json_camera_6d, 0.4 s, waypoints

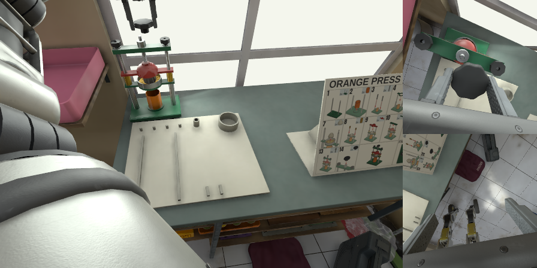R 466 -8 187, 0 67 75, 75 49 -44, 110. L -170 -325 551, -5 54 84, 96 -21 19, 54. Base. Head 41 48. Camera 540, 0 -67 -74
{"right": {"position": [0.466, -0.008, 0.187], "rotation": [0.661, -0.559, 0.501, 0.751, 0.493, -0.440], "gripper": 0.110}, "left": {"position": [-0.170, -0.325, 0.551], "rotation": [-0.281, -0.818, 0.502, 0.958, -0.212, 0.191], "gripper": 0.054}, "base": [0.000, 0.000, 0.000], "head": [0.722, 0.837]}

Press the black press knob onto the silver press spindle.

{"right": {"position": [0.466, -0.008, 0.187], "rotation": [0.661, -0.559, 0.501, 0.751, 0.493, -0.440], "gripper": 0.110}, "left": {"position": [-0.187, -0.331, 0.565], "rotation": [-0.282, -0.817, 0.502, 0.958, -0.213, 0.192], "gripper": 0.044}, "base": [0.000, 0.000, 0.000], "head": [0.721, 0.837]}
